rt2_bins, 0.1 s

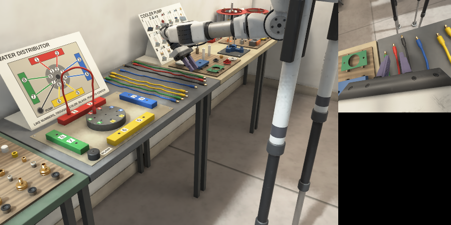R 732 -111 62, -70 -11 -70, -15 99 0, 27. Base. Camera -303 1047 641, 64 -61 -47, -70 -72 -2

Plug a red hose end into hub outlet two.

0 119 126 122 128 128 131 193 128 128 128
